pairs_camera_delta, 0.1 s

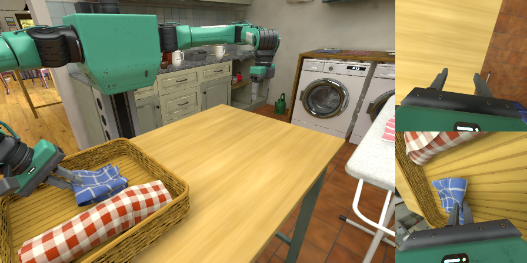R -310 130 500, 45 54 71, -59 78 -22, 11. L 258 -151 827, 3 89 46, 74 -33 58, 65. Base. Camera 380, -3 -89 -46

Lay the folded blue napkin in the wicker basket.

R: position x=+2 y=-17 z=-8 rotation rx=-5.9 ry=-3.0 rz=+6.2 grip=+40 | L: position x=+0 y=+0 z=+0 | base forward=+0 left=+0 turn_left=+0.0
